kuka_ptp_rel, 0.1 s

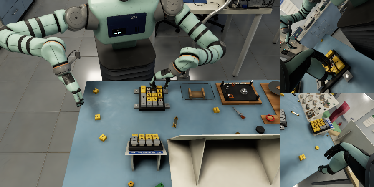R joints 49 90 -24 128 94 -76 62, 494 -269 929, 3 2 -100, 95 30 4, 32, tips 13 17 105, 18 62 105, 3 62 106. L joints 58 46 -32 113 125 -101 -8, 434 84 855, -1 -3 -100, 25 97 -4, 31, tips 13 -18 104, 17 -61 105, 3 -61 105. Torso joints 151. Base. Camera 1119 -174 1575, -67 16 -72, 24 97 0

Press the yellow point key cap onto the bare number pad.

L: PTP_REL {A1 0.01, A2 1.02, A3 0.63, A4 1.72, A5 -1.53, A6 1.61, A7 3.41}
L: GRIP(31.3)
